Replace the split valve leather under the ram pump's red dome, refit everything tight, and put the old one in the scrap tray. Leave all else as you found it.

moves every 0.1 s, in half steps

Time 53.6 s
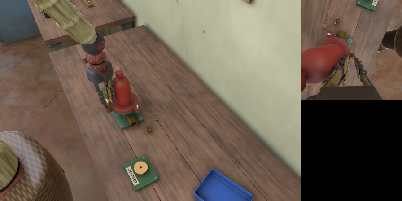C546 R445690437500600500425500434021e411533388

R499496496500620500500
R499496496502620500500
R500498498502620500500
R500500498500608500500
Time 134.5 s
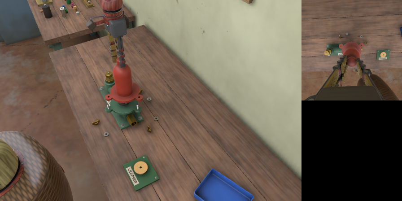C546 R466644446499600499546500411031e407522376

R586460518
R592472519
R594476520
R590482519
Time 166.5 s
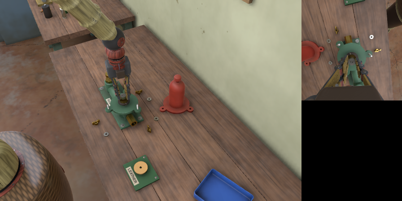C546 R462691445500600500405500470024e419540393

R498496498500456500500
R498496498500414500500
R500496498500392500500
R500496498500390500500
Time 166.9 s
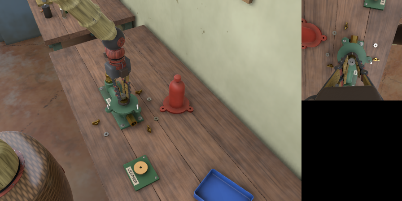C546 R462691446500600500429500430024e419540393

R500494498500388500500
R500494498500388500500
R498494498500390500500
R498494498500390500500
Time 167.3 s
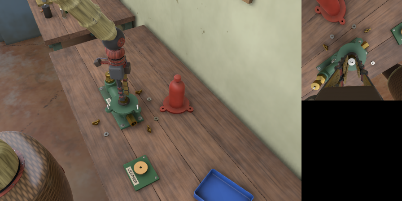C546 R462691445500600500499500400024e419540393

R498494498500390500500
R498494498500390500500
R498494498500390500500
R498494498498388500500
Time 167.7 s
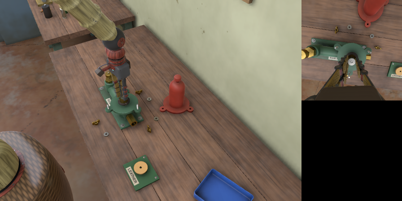C546 R462691445500600501569500427024e419540393

R498494498498388500500
R498494498500390500500
R498494498500390500500
R498494498500390500500
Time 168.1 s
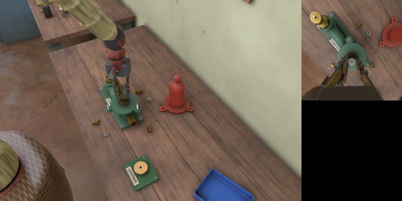C546 R462691446500600500600500496024e420540393

R498494498500388500500
R499494496500388500500
R499494496500390500500
R499494496500390500500
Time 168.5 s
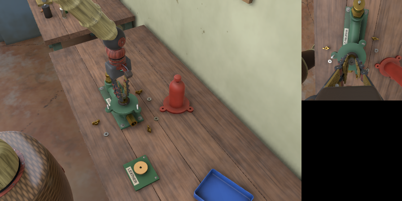C546 R462691446500600500574500567024e420540393

R499492496500390500500
R499492496500388500500
R499492496500388500500
R499492496500390498500
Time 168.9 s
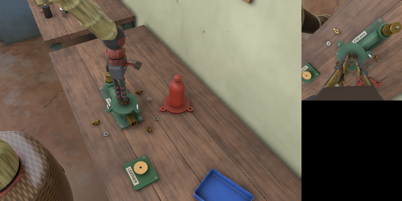C546 R462691446500600500506500600024e419540393

R499492496500390500500
R501494496500396500500
R501494496500432500500
R500490498
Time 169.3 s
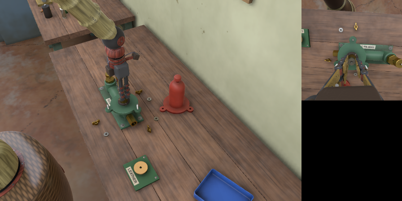C546 R462690445500600500443500582024e419540393

R500490498500496500500
hold
Re509498509
hold
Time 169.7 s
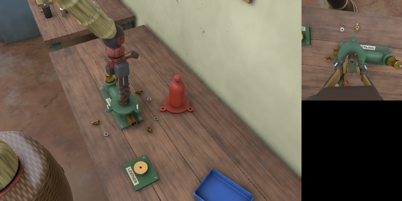C546 R462689446500600500441500581024e419539393

hold
R499496496
hold
hold
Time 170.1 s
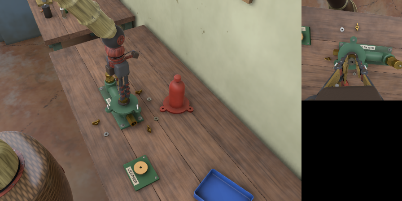C546 R462689445500600500441500581024e419539393

R499496496
R499496496
hold
hold
R499484496
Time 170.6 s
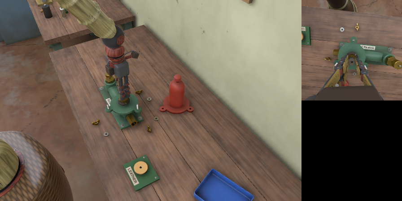C546 R462689445500600500441500581024e419539393

R497472495
R490464497500506500500
R480464499500514500500
R461468503500534500500
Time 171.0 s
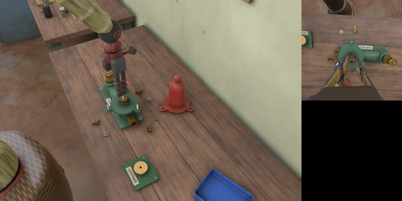C546 R459683445501600500447501585024e416535390

R443474504500554500500
R429482504500570500500
R425488503500580502500
R427498504502586502500
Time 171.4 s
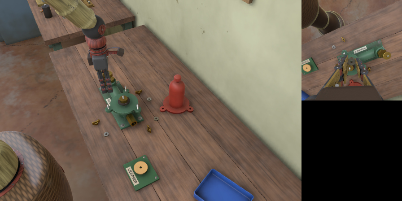C546 R444680447501600499494501600024e408531389

R433504504502588502500
R437510503502588502500
R439514503500588502500
R449526503500588500500
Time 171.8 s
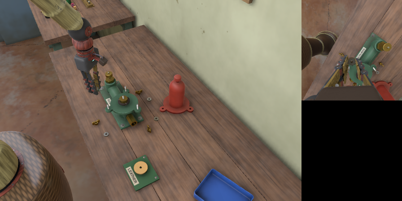C546 R432683448500600499553500585024e402531390

R460542500500588500500
R474556498502588502500
R484566498502588502500
R488576498502588500500
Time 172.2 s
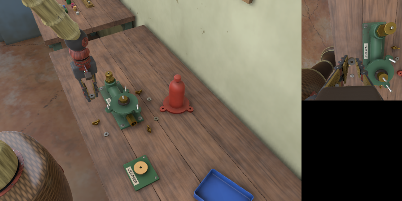C546 R427696449499600499592501538024e403536396

R488582498502582500500
R488580498502560500500
R490574497500534500500
R494556497500514498500
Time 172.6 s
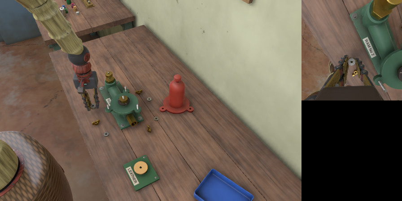C546 R424712449499600499600501502024e406547406

R497538495
R500514498
R501502496
hold
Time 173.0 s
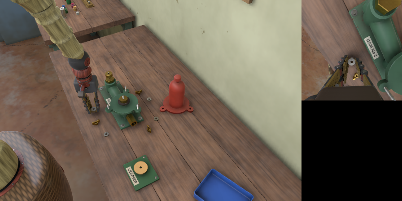C546 R424716449500600500600500502024e406551409

hold
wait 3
R502498498
hold
hold
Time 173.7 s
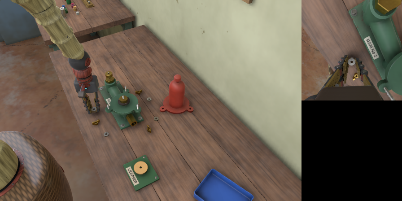C546 R425716449500600499600500502024e407551409

hold
R498500498
R498506498
R500510498
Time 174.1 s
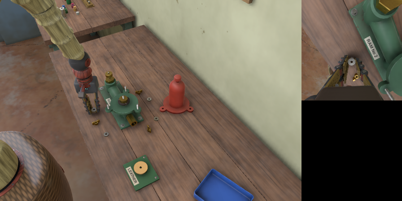C546 R424718449500600499600500502024e407552410

R500510498502500500513
hold
hold
R500496498500500500500
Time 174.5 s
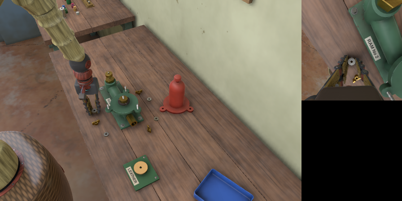C546 R424719449500600500600500502029e407553410

R500496498
hold
hold
hold
R501484496
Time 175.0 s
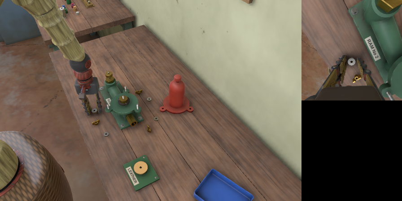C546 R424719449500600500600500502037e407553410

R501466496
R503440496500502500500
R505422495500506500510
R512404498500516500500
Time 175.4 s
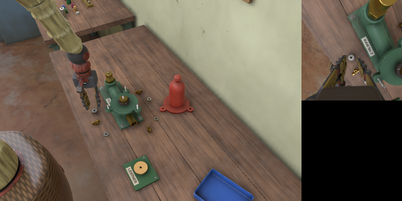C546 R425707449500600500600500499037e405546405

R517394496500526500500
R521392497500534502500
R529396496500542502500
R558420492500546500500
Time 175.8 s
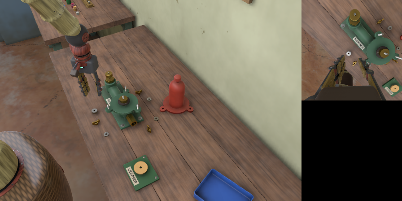C546 R430686449500600501596501474047e402533393

R586448490498546500500
R605472487498546500500
R609482489500544500500
R599492488500536500500
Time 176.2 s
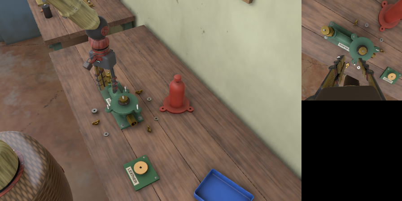C546 R451681447499600501584501445047e409532389

R583498488500526500500
R558508490498516498500
R535510495500508498500
R515508496500504498500
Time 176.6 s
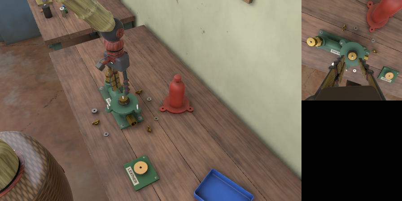C546 R462682445499600500578501437047e417535390

hold
hold
hold
hold
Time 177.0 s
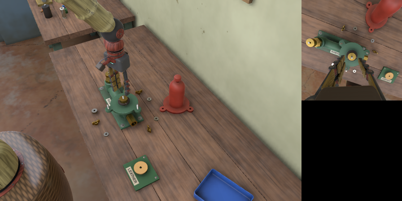C546 R462683445500600500577500437047e417535390

R500508498
R500520498
R501534496
R501540496
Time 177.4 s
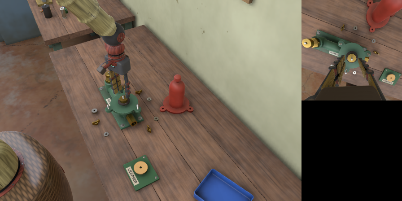C546 R462688446500600500577500437047e418538391

R499540496
R498532498
R500522498
R500514498
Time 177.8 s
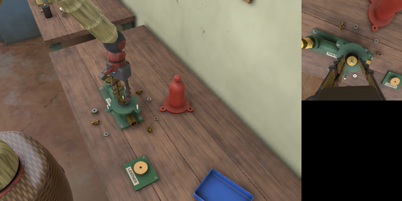C546 R462694446500600500577500437047e421542395

R501506496
hold
hold
R500496498500500500481
hold
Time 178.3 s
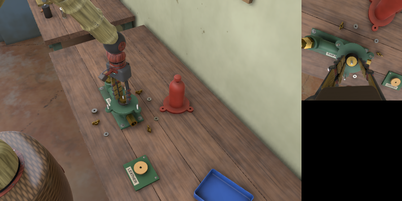C546 R462695446500600500577500437047e421542395

hold
R499498496
hold
hold
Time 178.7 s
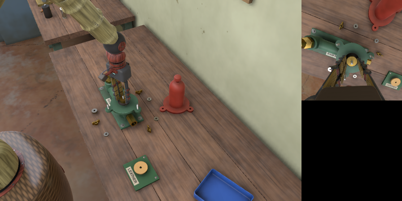C546 R462695445500600500577500437034e421542395

R500496498
hold
hold
R500496498500500500493
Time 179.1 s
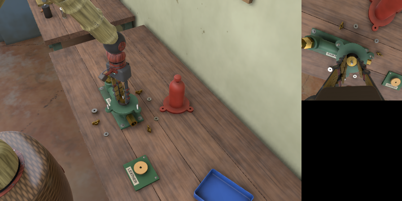C546 R462695446500600500577500437033e421543395

hold
hold
hold
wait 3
R501484496
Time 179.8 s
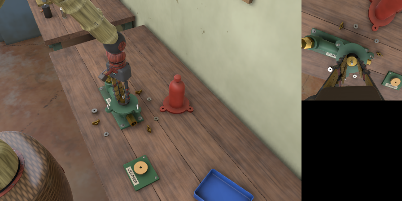C546 R462695446500600500577500437033e421543395

R501470496
R501456496
R501450492
R508444473
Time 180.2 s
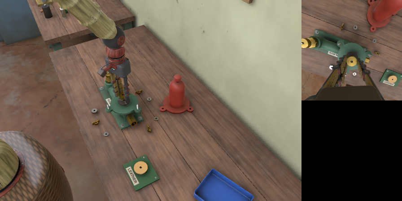C546 R462688445500600500577500437033e419538392

R516444446
R524458415
R529480395
R532502387
